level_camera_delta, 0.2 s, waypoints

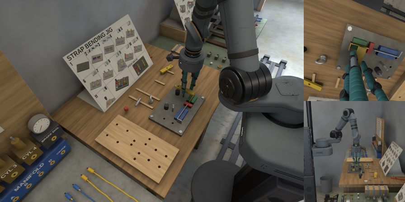R 149 663 620, -1 100 0, 45 0 -89, 33. Base. Camera 741, -1 77 63, 100 2 0

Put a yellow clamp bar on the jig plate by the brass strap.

R500510500500500500491 B500500500
